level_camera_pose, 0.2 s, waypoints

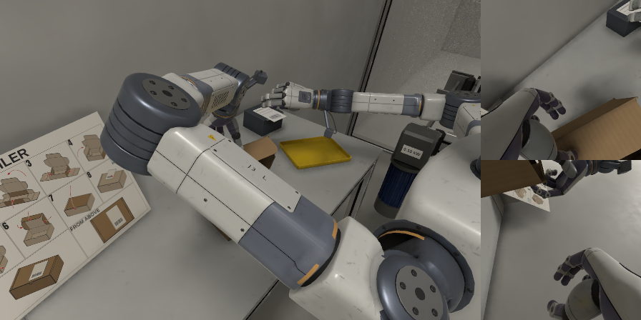R 124 463 976, -72 43 54, -69 -48 -54, 31, tips 15 24 124, 24 70 125, 6 70 125, -10 40 66, -21 39 59. L 7 480 729, 33 94 -9, 59 -28 -76, 57, tips 15 -11 124, 24 -82 125, 6 -82 125, -10 -40 66, -21 -39 59. Base. Camera 675, 4 57 82, 100 -7 0
R531616494428543554431452446031t500500500i500500500m500500500r500500500l500500500 L502620432533594491559472424057t500500500i500500500m500500500r500500500l500500500 B500500500

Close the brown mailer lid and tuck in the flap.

R531617494427539556432463437031t500499500i500501500m500501500l501500499 L504624429534593490559471425056i499500500m500499500
